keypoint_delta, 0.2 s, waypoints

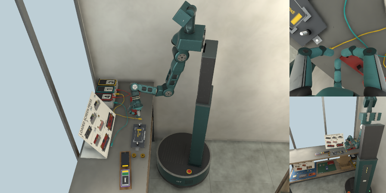R -147 1601 1469, -11 99 -2, -36 -2 93, 23, tips 0 -20 137, 16 9 136, -17 10 136. Base. Camera 1646, -3 69 72, 100 5 0

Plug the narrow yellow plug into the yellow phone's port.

R496503498516499494517502504t500499500i500500500m500500500 B500500500
